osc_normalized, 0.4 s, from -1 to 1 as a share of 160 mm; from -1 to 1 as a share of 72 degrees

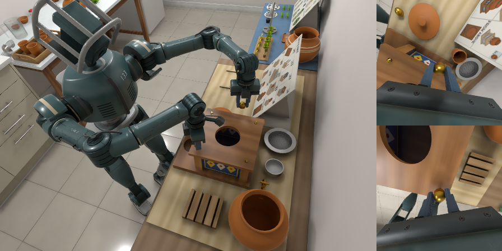R 468 72 215, 0 0 -100, 74 -67 0, 27. L 495 343 212, 0 0 -100, 79 61 0, 27. Base. Camera 823 -297 955, -46 43 -78, 76 64 -9

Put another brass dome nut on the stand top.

[0.000, 0.000, 0.000, 0.000, 0.000, 0.000, 0.98, 0.484, -0.160, 0.091, -0.002, -0.003, 0.058, 0.98, 0.000, 0.000, 0.000]
